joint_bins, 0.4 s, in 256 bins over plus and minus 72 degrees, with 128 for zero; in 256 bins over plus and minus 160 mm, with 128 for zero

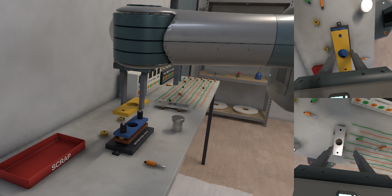R joints 110 67 -111 126 -86 83 -120, 470 -363 944, 0 0 -100, -6 -100 0, 84. L joints 89 25 -86 103 89 -94 -21, 580 69 941, 0 1 -100, -99 16 0, 56. Torso joints 672. Base. Camera 381 786 1194, 20 -94 -29, -97 -22 6

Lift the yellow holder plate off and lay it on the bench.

128 128 128 128 128 128 128 167 127 149 130 139 128 127 118 91 128 128 128 128
